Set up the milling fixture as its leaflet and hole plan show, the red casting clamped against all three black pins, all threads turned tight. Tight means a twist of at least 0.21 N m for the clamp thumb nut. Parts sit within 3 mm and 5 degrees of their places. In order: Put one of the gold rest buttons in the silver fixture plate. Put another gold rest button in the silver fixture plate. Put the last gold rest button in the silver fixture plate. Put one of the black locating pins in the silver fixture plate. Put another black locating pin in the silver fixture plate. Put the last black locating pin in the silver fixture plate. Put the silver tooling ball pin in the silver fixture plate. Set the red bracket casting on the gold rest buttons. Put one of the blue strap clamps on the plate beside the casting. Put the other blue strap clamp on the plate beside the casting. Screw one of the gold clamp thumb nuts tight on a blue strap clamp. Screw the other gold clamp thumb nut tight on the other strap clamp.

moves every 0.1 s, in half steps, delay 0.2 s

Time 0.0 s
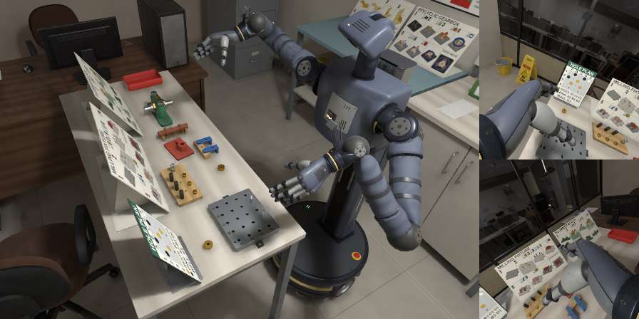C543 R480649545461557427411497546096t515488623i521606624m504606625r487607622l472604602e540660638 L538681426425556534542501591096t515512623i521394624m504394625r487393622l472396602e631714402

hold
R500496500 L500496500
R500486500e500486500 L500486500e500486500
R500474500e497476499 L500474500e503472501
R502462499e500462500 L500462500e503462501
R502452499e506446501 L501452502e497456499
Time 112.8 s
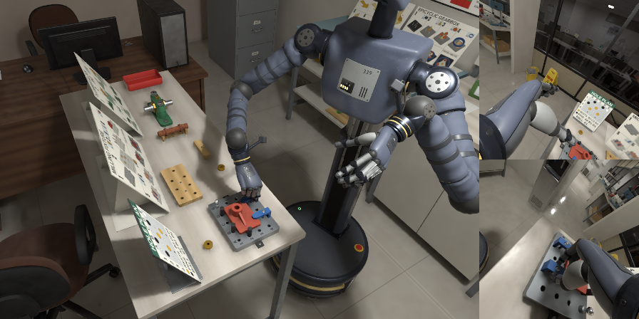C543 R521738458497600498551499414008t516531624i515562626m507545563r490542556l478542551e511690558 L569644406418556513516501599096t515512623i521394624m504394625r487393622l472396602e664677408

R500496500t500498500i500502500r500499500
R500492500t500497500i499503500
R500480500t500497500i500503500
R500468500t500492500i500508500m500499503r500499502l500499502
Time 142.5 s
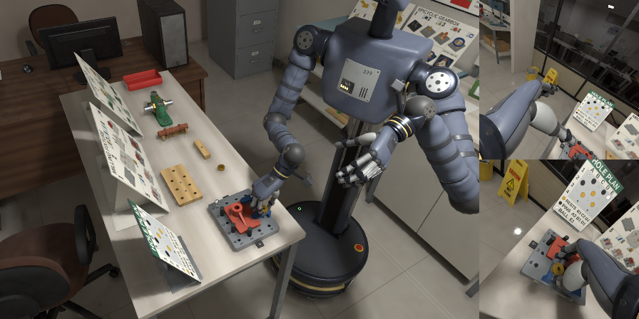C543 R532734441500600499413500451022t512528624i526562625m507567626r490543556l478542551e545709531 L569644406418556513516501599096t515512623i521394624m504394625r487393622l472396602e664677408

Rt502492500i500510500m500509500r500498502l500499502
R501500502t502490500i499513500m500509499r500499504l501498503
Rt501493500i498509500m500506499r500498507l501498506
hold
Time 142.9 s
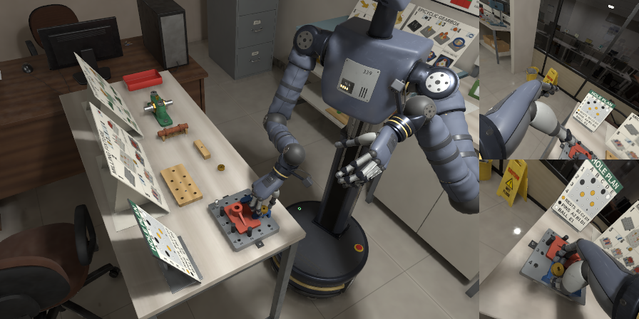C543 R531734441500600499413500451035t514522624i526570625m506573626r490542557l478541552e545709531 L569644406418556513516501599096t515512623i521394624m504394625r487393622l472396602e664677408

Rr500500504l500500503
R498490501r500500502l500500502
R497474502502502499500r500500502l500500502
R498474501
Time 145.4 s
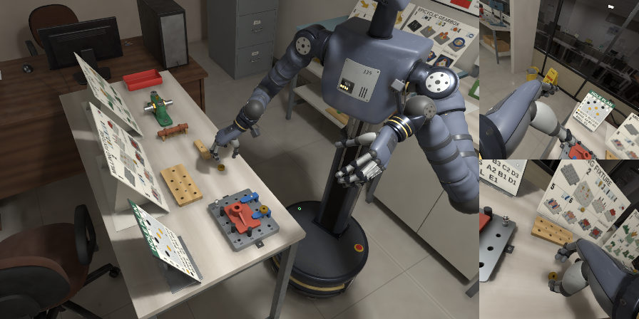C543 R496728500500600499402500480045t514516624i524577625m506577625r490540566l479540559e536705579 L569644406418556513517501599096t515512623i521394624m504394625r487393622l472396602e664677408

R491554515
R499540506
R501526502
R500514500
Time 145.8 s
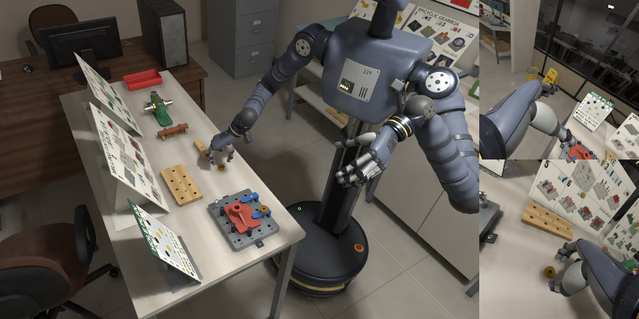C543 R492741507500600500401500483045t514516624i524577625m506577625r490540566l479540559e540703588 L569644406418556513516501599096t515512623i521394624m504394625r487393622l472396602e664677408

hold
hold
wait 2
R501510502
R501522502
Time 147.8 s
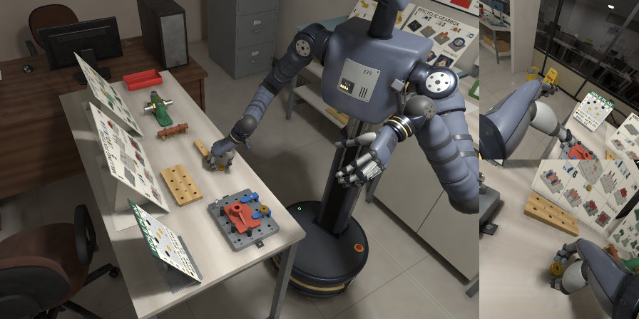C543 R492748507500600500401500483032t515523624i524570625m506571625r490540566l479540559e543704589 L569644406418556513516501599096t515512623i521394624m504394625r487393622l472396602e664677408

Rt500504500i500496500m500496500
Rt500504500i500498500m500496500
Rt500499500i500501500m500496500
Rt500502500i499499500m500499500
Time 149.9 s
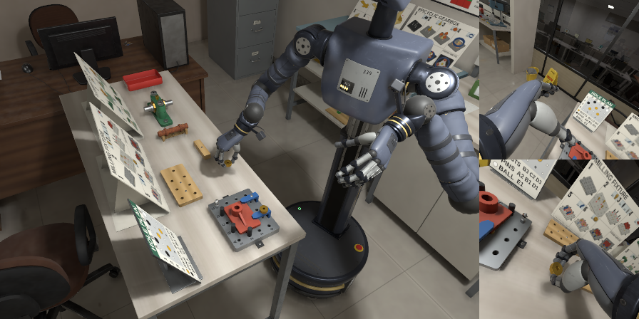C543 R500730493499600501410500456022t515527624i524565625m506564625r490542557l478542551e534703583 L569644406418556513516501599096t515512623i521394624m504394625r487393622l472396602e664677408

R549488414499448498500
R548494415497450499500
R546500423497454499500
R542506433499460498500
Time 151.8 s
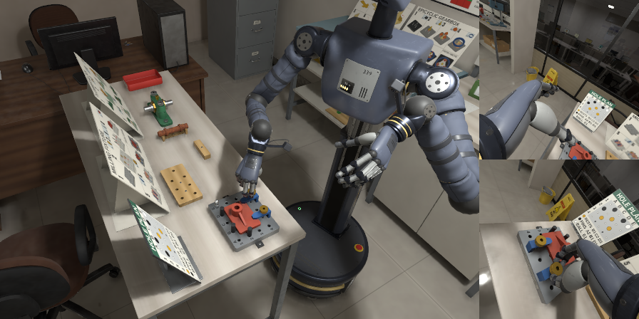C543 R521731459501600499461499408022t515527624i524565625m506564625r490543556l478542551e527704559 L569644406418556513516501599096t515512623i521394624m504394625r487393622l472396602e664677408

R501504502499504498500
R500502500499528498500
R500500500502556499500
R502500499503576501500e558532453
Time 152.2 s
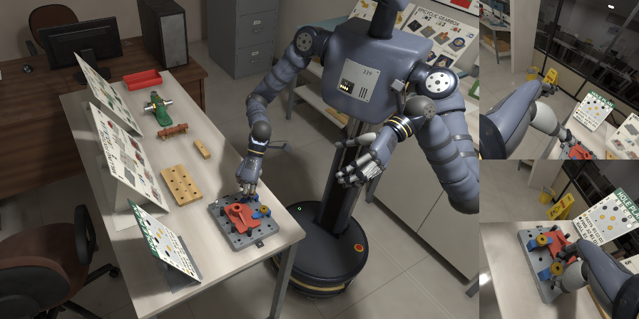C543 R521732459501600499460499408022t515527624i524565625m506564625r490543556l478542551e528705560 L569644406418556513516501599096t515512623i521394624m504394625r487393622l472396602e664677408

R502500499501588502500
R502500499501588502500
R500500500501582502500
R500500500501564502500
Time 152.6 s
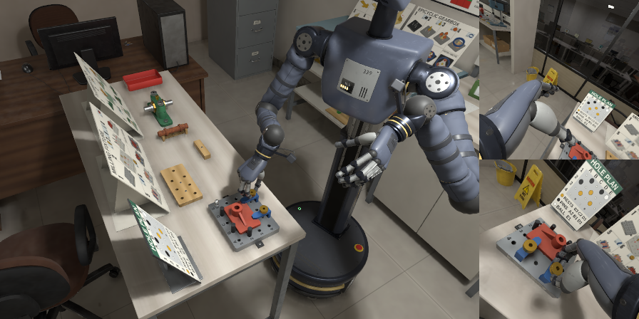C543 R521732459501600498419500441022t515527624i524565625m506564625r490543556l478542551e540711551 L569644406418556513516501599096t515512623i521394624m504394625r487393622l472396602e664677408

R502500499500542500500e523500462
R500500500500520500500
R500500500
hold
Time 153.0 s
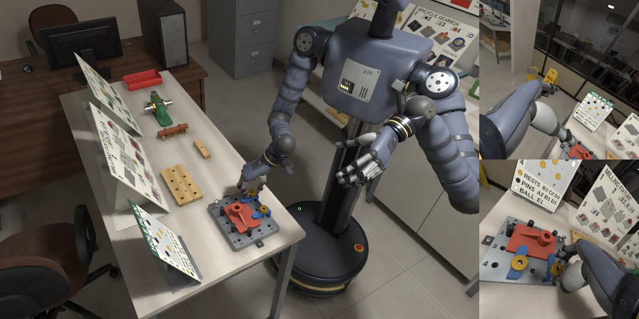C543 R521732459500600498401500485022t514527624i524565625m506564625r490543556l478542551e550713539 L569644406418556513516501599096t515512623i521394624m504394625r487393622l472396602e664677408

hold
hold
R492500498502502499500t501505499i499497499m500498499
R485498495504502500500t501500500i500500501m500499500
R481498486t500499500i500502500m500502500
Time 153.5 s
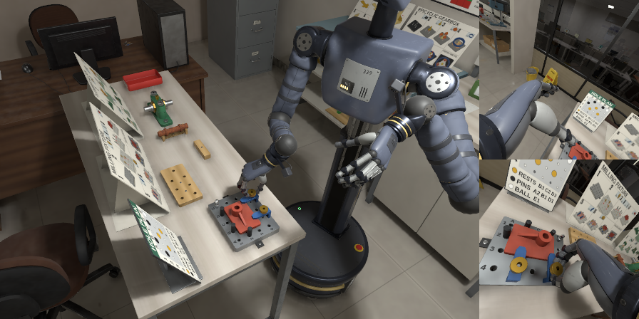C543 R521732459500600498401499487022t514527624i524565625m506564625r490543556l478542551e550713539 L569644406418556513516501599096t515512623i521394624m504394625r487393622l472396602e664677408

R479500475t501500499i501505500m500504500
R473500477t502502499m500505500
R467500485t502505499i500503500
R462500500t500508499
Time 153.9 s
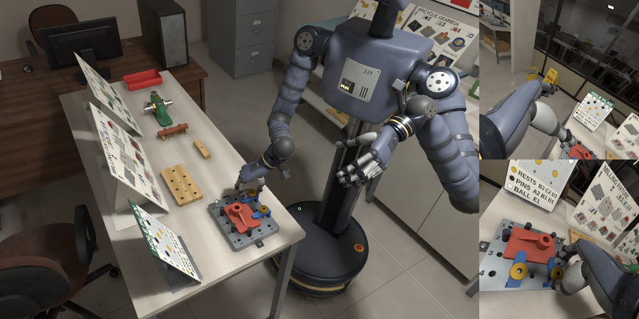C543 R519732456500600500401500488032t512518624i524566625m506565624r490543556l478542551e549712535 L569644407418556513516501599096t515512623i521394624m504394625r487393622l472396602e664677408

R465502515t498511499
R475502528t495512498
R488502536t491510498
R503502538t489505499
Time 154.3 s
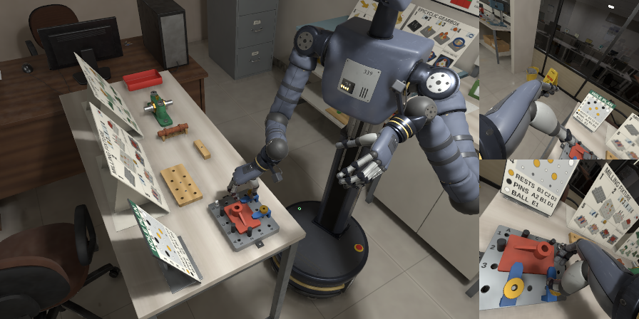C543 R513732454500600500401500488035t521518624i524568625m506568624r490543556l478542551e546711534 L569644406418556513516501599096t515512623i521394624m504394625r487393622l472396602e664677408

R520502532t490498500
R531502516t493494501
R533500500500498500500t498493501
R528500484t502494502
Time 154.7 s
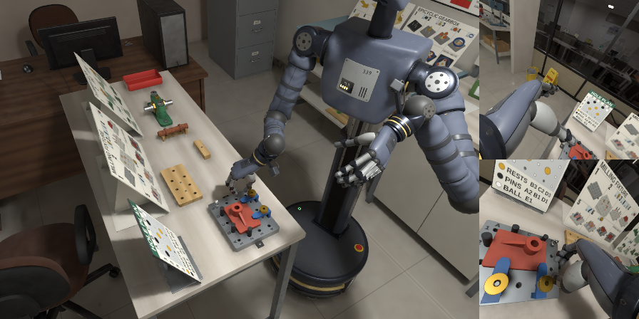C543 R512732461500600500401500488022t513531622i524568625m506568624r490543556l478542551e547712540 L568644407418556513517501599096t515512623i521394624m504394625r487393622l472396602e664677408

R518500477t505495501e503498479
R507500470t507496501e496494474
R494502468t509499501
R478500473t509502501
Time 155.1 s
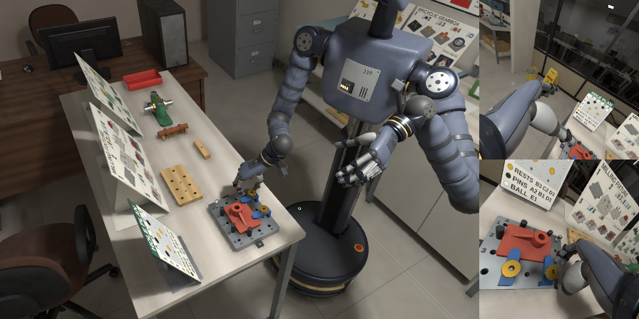C543 R518732459500600500401500487031t507522623i524568625m506568624r490543556l478542551e549713538 L569644407418556513517501599096t515512623i521394624m504394625r487393622l472396602e664677408

R469500484t507506500
R464500499t504509499
R465500515t500510499
R475500528t497511499
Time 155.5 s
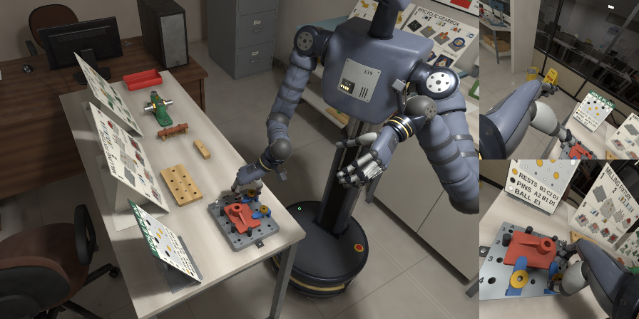C543 R516732454500600500401500487038t517515625i524568625m506568624r490543556l478542551e548711534 L569644406418556513516501599096t515512623i521394624m504394625r487393622l472396602e664677408

R487500535
R505502537
R520504532t490497500
R530504517t490492501
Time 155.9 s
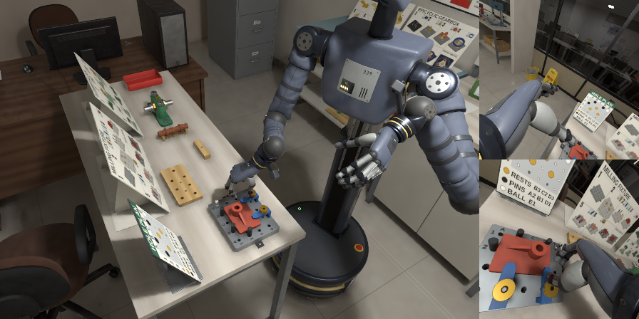C543 R511732457500600500401500488024t523530623i524568625m506568624r490543556l478542551e546711537 L569644406418556513516501599096t515512623i521394624m504394625r487393622l472396602e664677408

R536504501t491489501
R534502486t495487502
R523502476t499488502
R507500470t503491501
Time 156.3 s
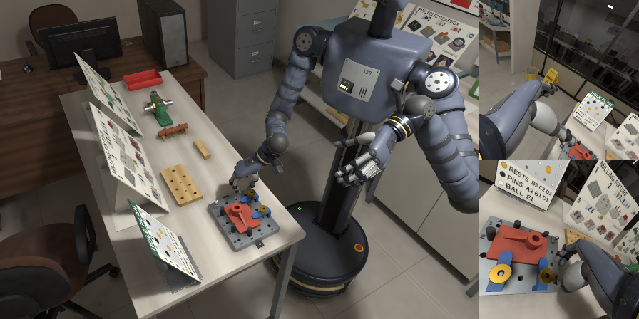C543 R516732462500600500401500488022t510531622i524568625m506568624r490543556l478542551e548713540 L568644407418556513517501599096t515512623i521394624m504394625r487393622l472396602e664677408

R494500468t506495501
R479500475t507500500
R470500486t507504500
R465500501t506508500e478492502
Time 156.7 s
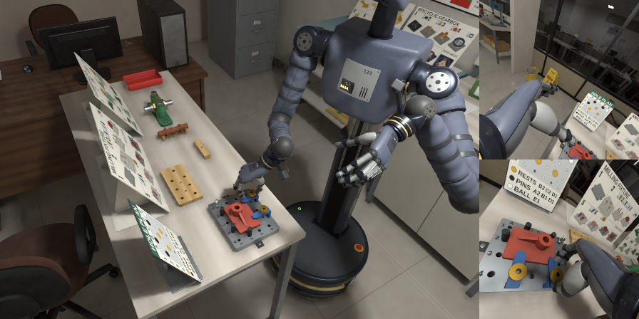C543 R518733456500600500401500487038t509515624i524568625m506568624r490543556l478542551e550712535 L569644406418556513516501599096t515512623i521394624m504394625r487393622l472396602e664677408

R465500515t503512500
R472502527t499515499
R485502536t495515499
R500502540t490514498
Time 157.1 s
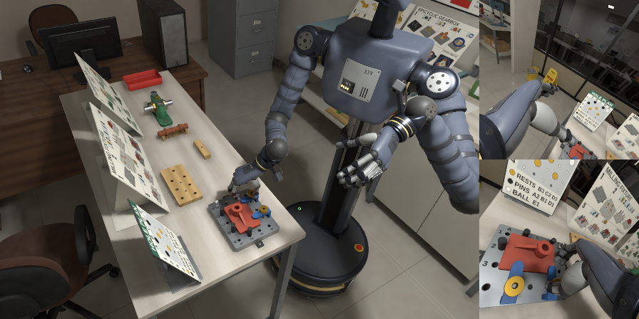C543 R513732454500600500401500487040t521513624i524568625m506568624r490543556l478542551e546711534 L569644406418556513516501599096t515512623i521394624m504394625r487393622l472396602e665677408

R511502540t485511498 L497498507
R526504529t483501500
R534504509t486493501
R535504487t490489502 L506500498
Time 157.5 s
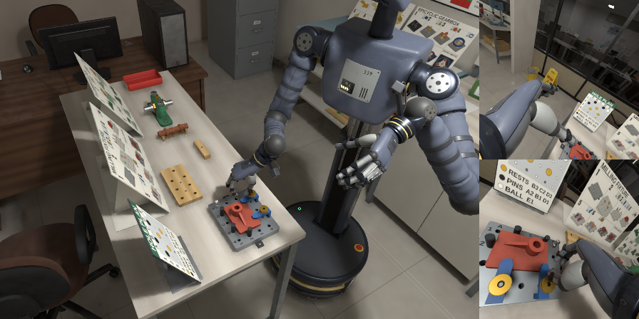C543 R512732460500600499401500488018t522535621i524568625m506568624r490543556l478542551e546712539 L568644406418556513516501599096t515512623i521394624m504394625r487393622l472396602e664677408

R528504473t494487502
R510502467t500487503
R496500467t504490502
R481500474t508496502
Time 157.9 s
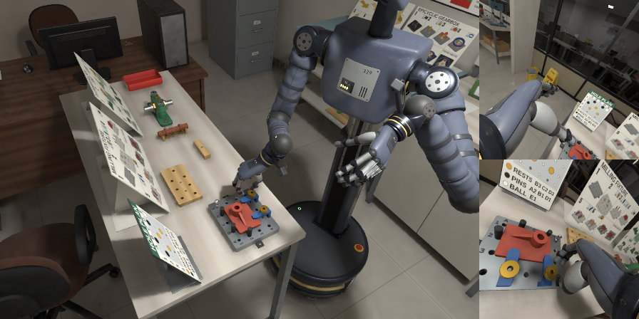C543 R518733460500600500401500488025t504529621i524568625m506568624r490543556l478542551e550713538 L569644407418556513517501599096t515512623i521394624m504394625r487393622l472396602e664677408

R469502484t512502501
R464502499t513509501
R463502512t511516500 L496500498
R470502527t505520499e482500523
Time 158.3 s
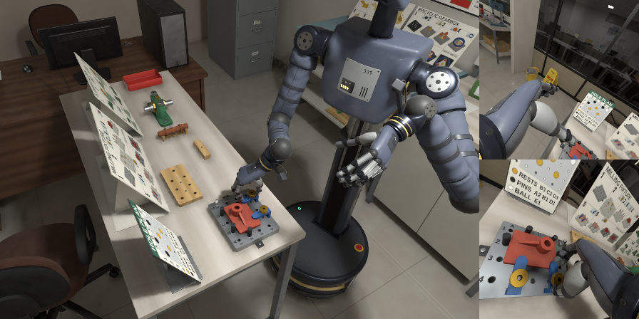C543 R516733454501600500401501487045t506508624i524568625m506568624r490543556l478542551e548711534 L569644407418556513516501599096t515512623i521394624m504394625r487393622l472396602e665677408

R480502536t498523498
R499504539t492517498 L494498506
R512502537t487513498 L497498507
R528502525t487501500
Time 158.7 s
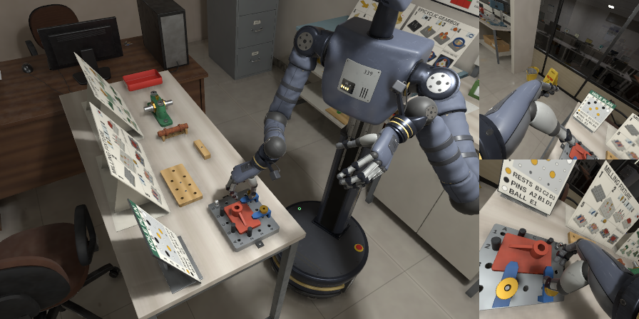C543 R512732457500600499401500487033t530520624i524568625m506568624r490543556l478542551e546711537 L569644405418556513516501599096t515512623i521394624m504394625r487393622l472396602e665677408

R535502506t490495501
R534504486t492490502 L505500497
R527504476t496486503
R517502482t501483504
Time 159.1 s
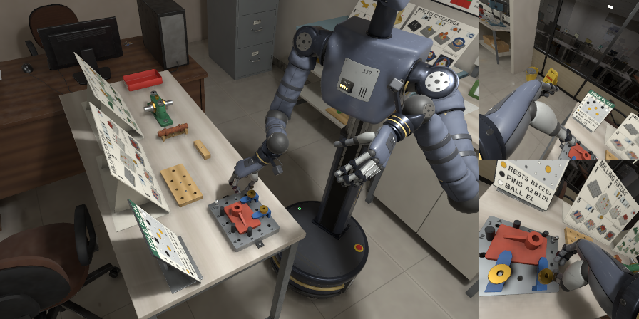C543 R515732462500600500401500488015t514538620i524568625m506568624r490543556l478542551e548713540 L568644407418556513517501599096t515512623i521394624m504394625r487393622l472396602e664677408

R511502488t505483504
Rt509489503
Rt510494501
Rt507501500i500502500m500502500r500499502l500499501 L498500501
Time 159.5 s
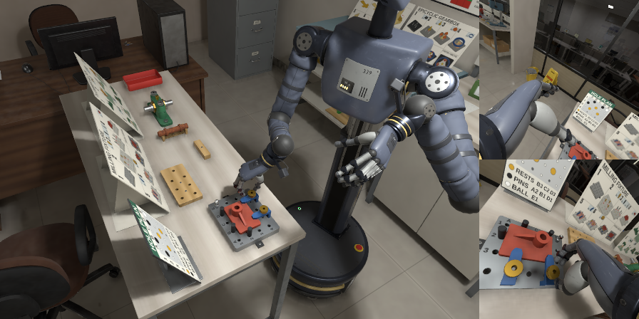C543 R519733459500600500401500487031t506522623i524568625m506568624r490543556l478542551e550713538 L569644407418556513517501599096t515512623i521394624m504394625r487393622l472396602e664677408

Rt503504500m500502501r500499504l500499504
R499500503t500505500l500499503
Rt500505500
R498500501t500505500r500500502l500500502
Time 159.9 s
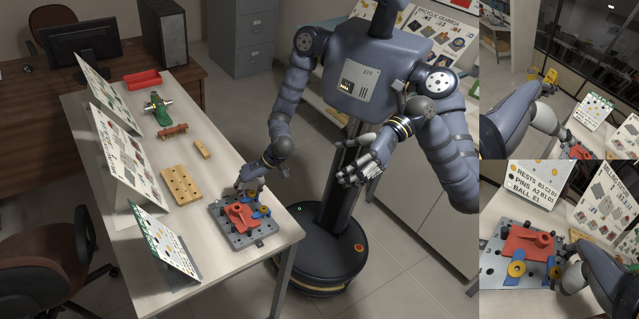C543 R519733458500600500401500487036t515518624i524570625m506570625r490542558l478541552e550713537 L569644406418556513516501599096t515512623i521394624m504394625r487393622l472396602e664677408

hold
Rt500505500r500500502
Rt500506499r500500502l501500501
Rt499506499
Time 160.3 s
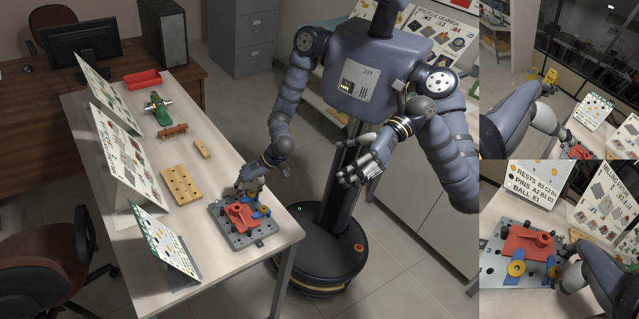C543 R519733458500600500401500487035t515520625i524570625m506571625r490541561l478541555e550713538 L569644406418556513516501599096t515512623i521394624m504394625r487393622l472396602e664677408

Rt499507499r500499501
R495502496t499507499r500499501l500499501
R489502483
R480502477t500508499
R470502479
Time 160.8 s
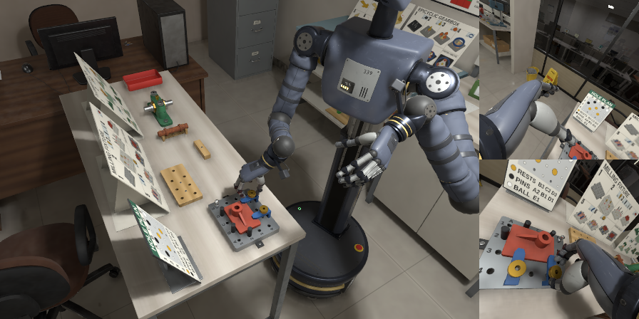C543 R519733458500600500401500487035t513520625i524570625m506571625r490541563l478540557e550713537 L569644406418556513516501599096t515512623i521394624m504394625r487393622l472396602e664677408

R462502493t502512498
R460502509t500514498
R467502523t496514497
R481502533e485502529
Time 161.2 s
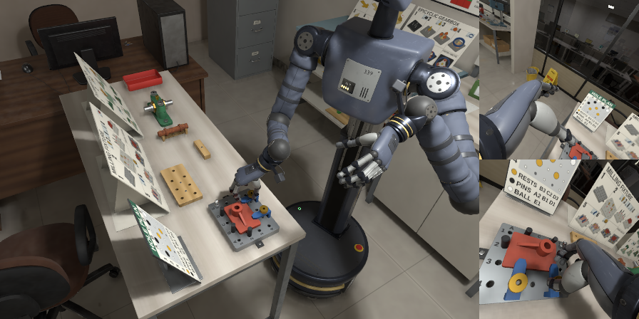C543 R514733454500600500401500487034t520521625i524570625m506571625r490540564l478539557e548711534 L569644406418556513516501599096t515512623i521394624m504394625r487393622l472396602e664677408

R501502535t494502499
R516500528t497497501
R525500517t500492502m501501500r500500501l501500501
R529500505t501491502i500501501r500500502
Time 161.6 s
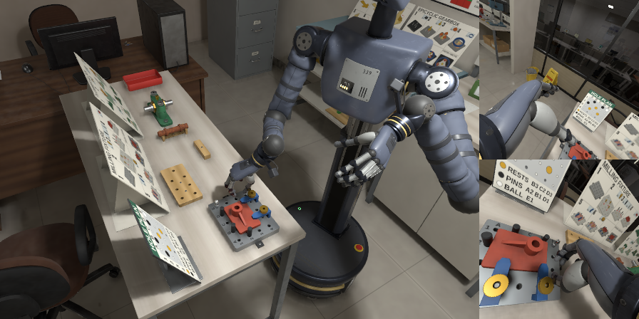C543 R511733460500600500401500488024t514532622i524570625m506571625r490540564l478539557e546712539 L568644407418556513517501599096t515512623i521394624m504394625r487393622l472396602e664677408

R531500492t502491502l500500501
R528500480t503491501l500500501
R515500471t505493501
R502500466
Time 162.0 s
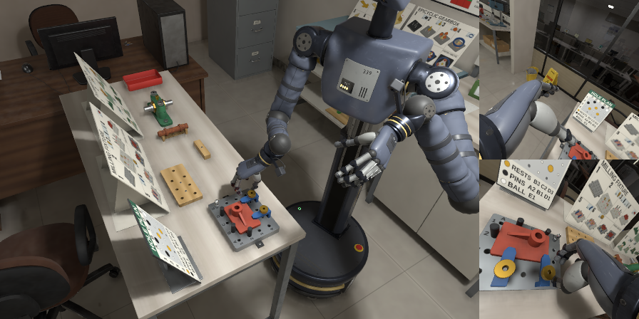C543 R517733461500600500401500487032t511524624i524572626m507571625r490540565l478539558e549713541 L568644407418556513517501599096t515512623i521394624m504394625r487393622l472396602e664677408

R487500468t506500501
R473500477t506503500
R472500489t505506500
R482500497t502509499
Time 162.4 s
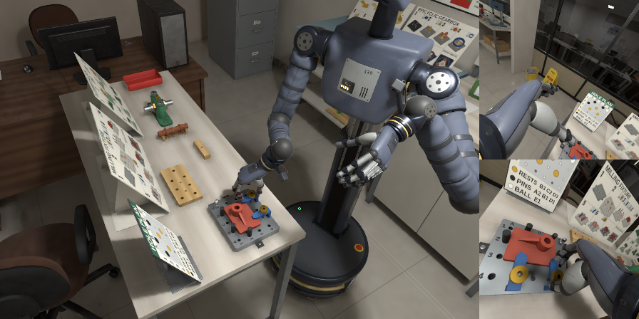C543 R517733455500600500401500487042t515514625i524571626m507571625r490540565l478539559e549712535 L569644406418556513516501599096t515512623i521394624m504394625r487393622l472396602e664677408

Rt499511499
Rt497511499
Rt495510499
Rt494509498
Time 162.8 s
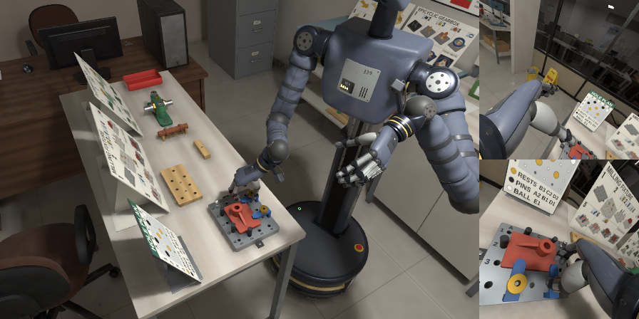C543 R515733454500600500401500487038t521518625i524571626m507571625r490540565l478539559e548711534 L569644406418556513516501599096t515512623i521394624m504394625r487393622l472396602e664677408

R493500504t494507498
R490500506t493506498
R487500509t492504499
R485500510t491502499
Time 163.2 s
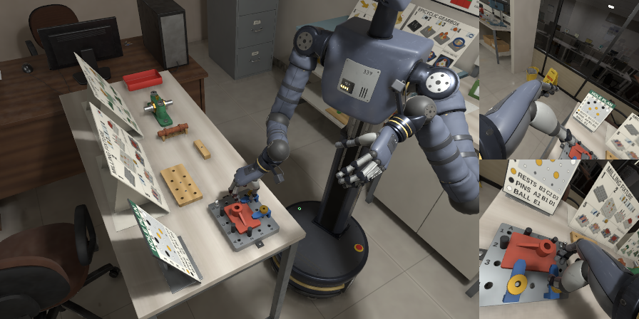C543 R515734454500600500401500487031t520525624i524571626m507571625r490540565l478539559e548711534 L569644406418556513516501599096t515512623i521394624m504394625r487393622l472396602e664677408

R486500511t490499500
R489502512t491496500
R494502513t492494501
R497502514t494493501
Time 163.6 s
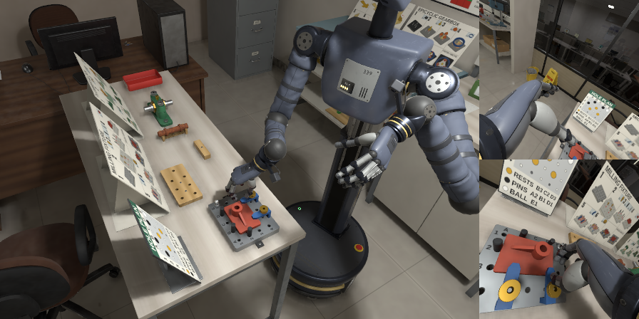C543 R512733455500600500401500488026t515530623i524571626m507571625r490540565l478539559e547711534 L569644406418556513516501599096t515512623i521394624m504394625r487393622l472396602e664677408

R498502515t496491501
R500502514t497490501
R501502513t499490502
R505502511t500490502
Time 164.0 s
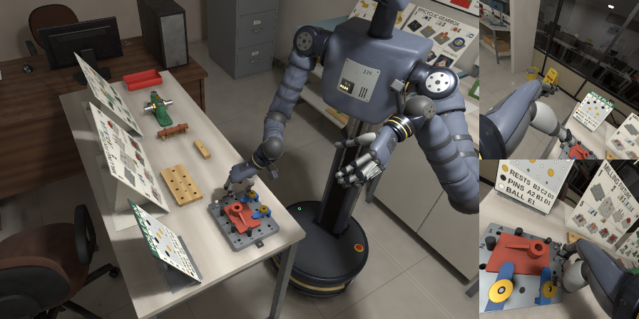C543 R510733458500600500401500488028t511528623i524571626m507571625r490540565l478539559e546711537 L569644406418556513517501599096t515512623i521394624m504394625r487393622l472396602e664677408

R508502512t501490502
R509502511t502491501
R511502510t503491501
R510502508e496502509
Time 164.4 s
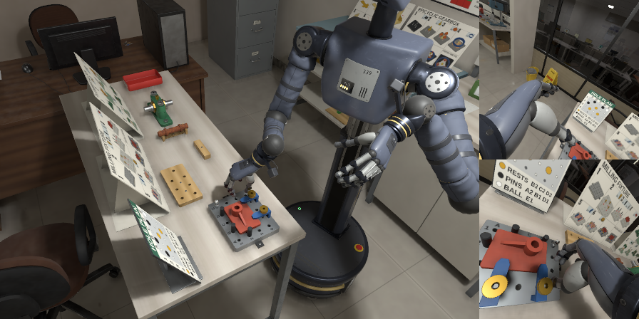C543 R511733460500600500401500488033t511524624i524571626m507571625r490540565l478539559e546712539 L568644406418556513517501599096t515512623i521394624m504394625r487393622l472396602e664677408

R512502504t504492500
R513502501t504494500
R514502500t505495500
R515500502
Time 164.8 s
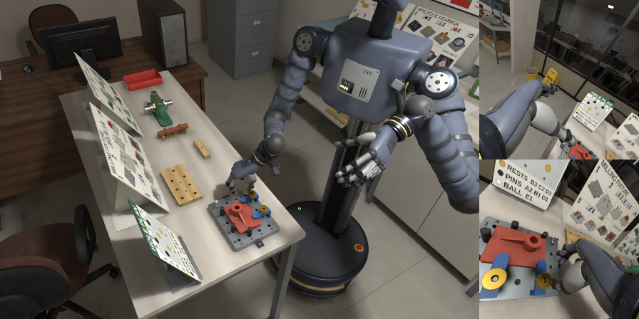C543 R512733462500600500401500487036t512520624i524571626m507571625r490540565l478539559e546712541 L568644407418556513516501599096t515512623i521394624m504394625r487393622l472396602e664677408

R516500499t505497501
R514500496
R510500494t503502500
R508500495t503503500
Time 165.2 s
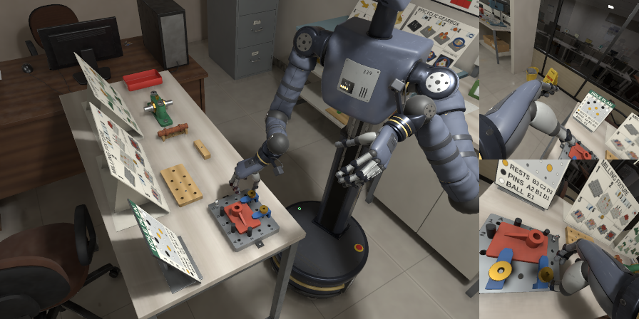C543 R515734462500600500401500487040t515516625i524571626m507571625r490540565l478539559e548713541 L569644406418556513516501599096t515512623i521394624m504394625r487393622l472396602e664677408

R510500494t503503500
R511498491t504503500
R507498488t504504500
R504500488t502504499
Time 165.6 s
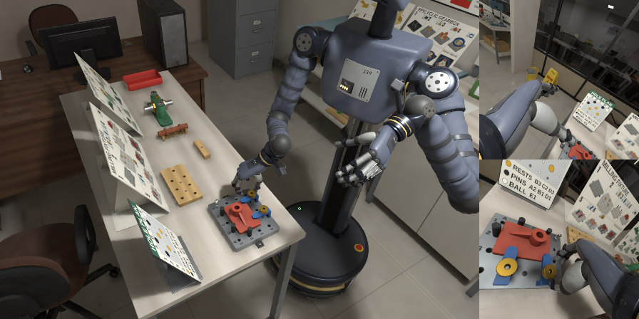C543 R518734461500600500401500487038t515518625i524571626m507571625r490540565l478539559e549713541 L569644407418556513516501599096t515512623i521394624m504394625r487393622l472396602e664677408

R502500489t502505499
R501500490t502505499
R500500488t502506499
R497500488
